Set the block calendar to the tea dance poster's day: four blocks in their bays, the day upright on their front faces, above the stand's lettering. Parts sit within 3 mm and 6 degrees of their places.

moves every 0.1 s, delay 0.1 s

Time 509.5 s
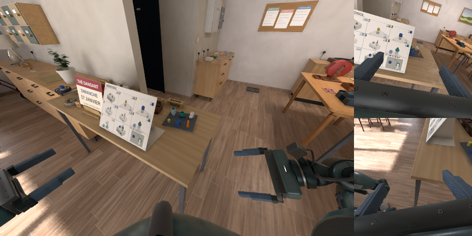C537 R548590300417549526518479596110e603604223 L423574296550507586587497450110e425608192

B501502499
B501503498
B501505497
B502506497
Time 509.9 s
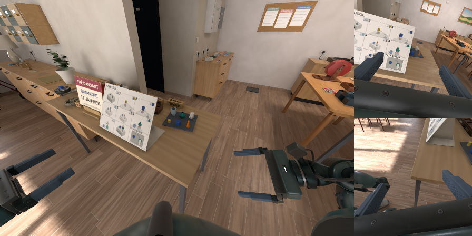C537 R548590300417549526518479596110e603604223 L423574295550507586587497450110e425608191

B502507497
B503508496
B503510495
B503511495
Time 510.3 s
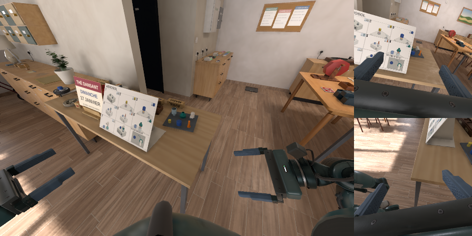C537 R548590300417549526518479596110e602604223 L423574295550507586587497450110e425608191

B503512495
B504513494
B505515493
B505516492
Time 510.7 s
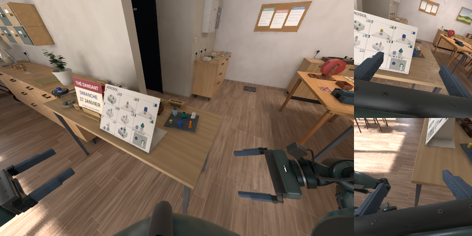C537 R548590300417549526518479596110e603604223 L423574295550507586587497450110e425608191

B505517492
B506518491
B506519491
B507521490
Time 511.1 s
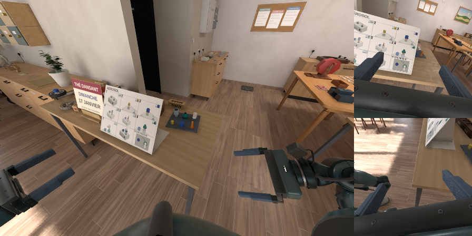C537 R548590300417549526518479596110e603604223 L423574295550507586587497450110e425608191

B507522490
B507523489
B507524489
B508525488
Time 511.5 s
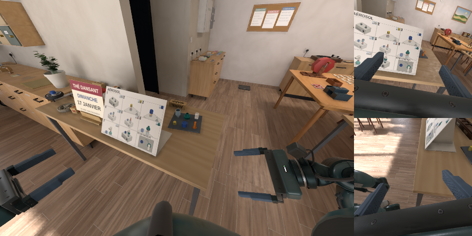C537 R548590300417549526518479596110e602604223 L423574296550507586587497450110e425608191

B509526487
B509527487
B509528487
B509529486
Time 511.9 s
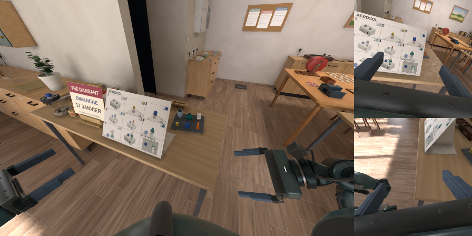C537 R548590300417549526518479596110e603604223 L423574295550507586587497450110e425608191

B509530486
B509531485
B510532485
B511532485
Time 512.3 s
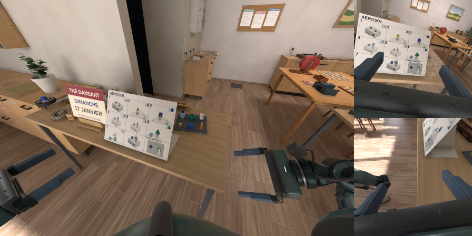C537 R548590300417549526518479596110e603604223 L423574296550507586587497450110e425608192

B511533484
B511534483
B511535483
B511535483
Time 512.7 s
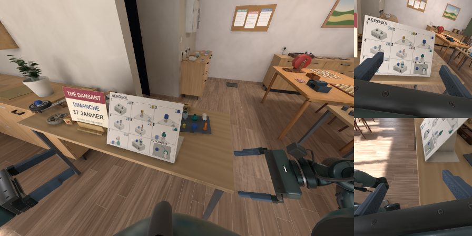C537 R548590300417549526518479596110e603604223 L423574296550507586587497450110e425608191

B511536483
B512537483
B512538482
B512538482
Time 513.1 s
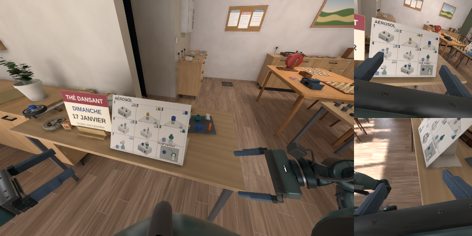C537 R548590300417549526518479596110e603604223 L423574295550507586587497450110e425608191

B512538482
B513539481
B513539481
B513540481
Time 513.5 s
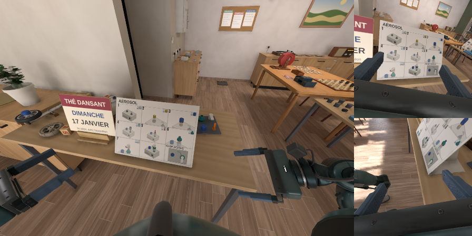C537 R548590300417549526518479596110e603604223 L423574295550507586587497450110e425608191

B513540481
B513541481
B513541481
B513541480
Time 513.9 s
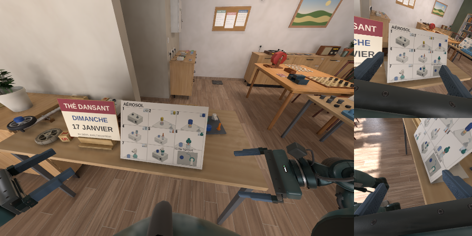C537 R548590300417549526518479596110e603604223 L423574295550507586587497450110e425608191

B513541480
B513541480
B513541480
B514541481
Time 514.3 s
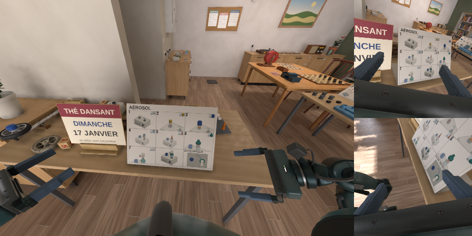C537 R548590300417549526518479596110e605604224 L423574296550507586587497450110e428608190

B514541481
B513541480
B513541480
B513541480
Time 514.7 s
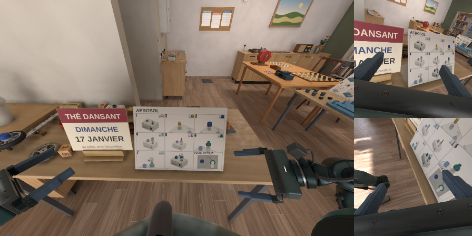C537 R548590300417549526518479596110e603604223 L423574296550507586587497450110e425608192

B513541481
B513541481
B513541481
B513540481
